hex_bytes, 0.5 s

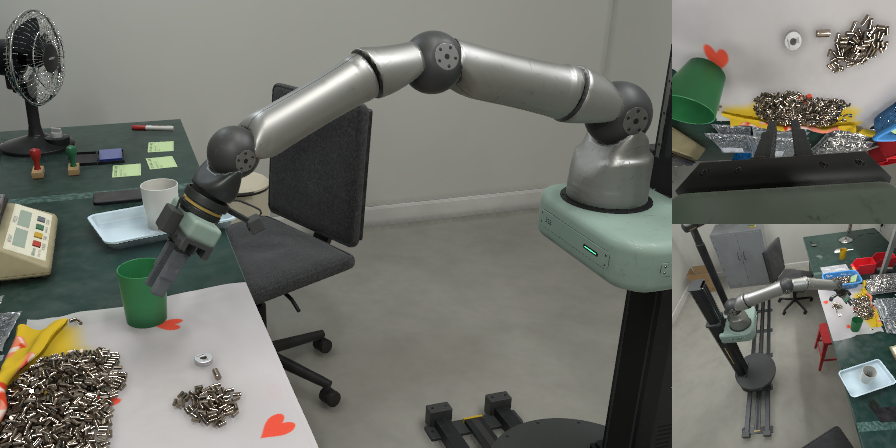R -263 500 998, -51 82 -25, 44 0 -90, 21. Base. Camera 638, 0 38 93, 100 0 0

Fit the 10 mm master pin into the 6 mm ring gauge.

86588C7815C473E4D1D03800800800
